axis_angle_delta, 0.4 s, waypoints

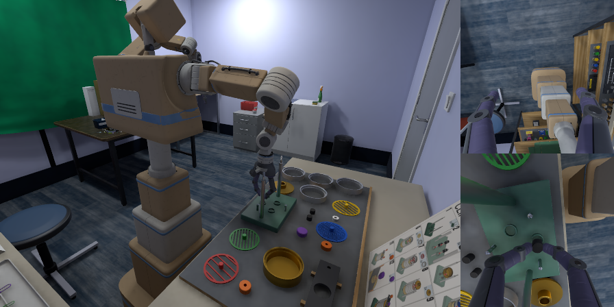R 119 -481 81, 0 0 -100, 15 99 0, 14, tips 0 -15 145, 0 15 146. L 410 149 353, 0 0 -100, 0 -100 0, 126, tips 0 75 146, 0 -74 147. Base. Camera -599 -846 590, 74 55 -38, 59 -81 0

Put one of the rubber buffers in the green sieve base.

right position: 0.2 0.0 -2.1; gripper: 0.0; thumb: 0.0 2.0 -0.9; index: 0.0 -3.0 -1.6
left position: 0.0 0.0 0.0; rotation: -0.70 -0.71 0.07 0.1
base: 0.0 0.0 0.0
